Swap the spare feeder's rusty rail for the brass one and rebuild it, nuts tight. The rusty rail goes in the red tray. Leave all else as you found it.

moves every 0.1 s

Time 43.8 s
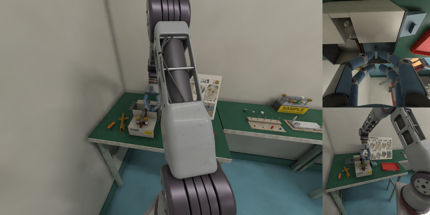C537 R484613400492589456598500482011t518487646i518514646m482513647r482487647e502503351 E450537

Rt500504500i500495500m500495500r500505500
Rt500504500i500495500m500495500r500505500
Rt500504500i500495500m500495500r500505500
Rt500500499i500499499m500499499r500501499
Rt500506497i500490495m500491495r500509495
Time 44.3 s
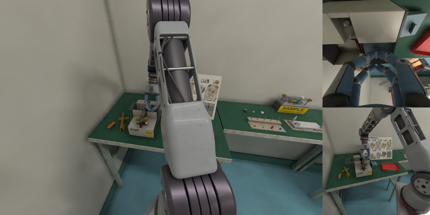C537 R484614400492589456598500482003t518490647i518510647m482507647r482493647e502503351 E450537

Rt500512494i500481490m500482490r500518490
Rt500516492i500477488m500478488r500522488
hold
hold
R500492500
R500484500
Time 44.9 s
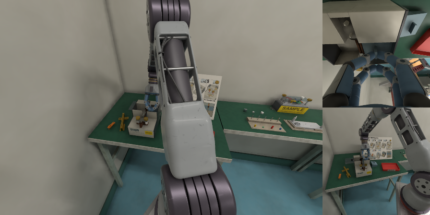C537 R484613399492589456598500482000t518492646i518508646m482505645r482495645e502503351 E450537

R500477500
R500475500
R500473500
R501473501500499500500
R508469502500492500500
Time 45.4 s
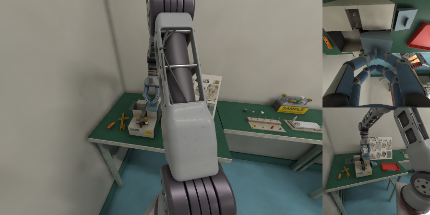C537 R484600400492589456598500482000t518492646i518508646m482505645r482495645e503498346 E450537

R519468504500482500500
R539476507500468500500
R556489509500456500500
R565505511499451499500
R565518510500451499500
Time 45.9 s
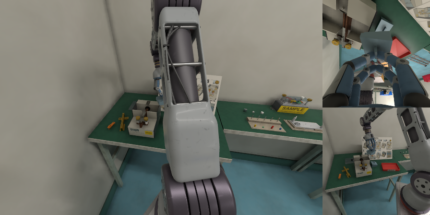C537 R506591403517590459592501539000t518492646i518508646m482505645r482495645e506495344 E450537

R563531510500453499500
R559540508500455500500
R551551508500458500500
R542557506501462500500
R528559504501470500500
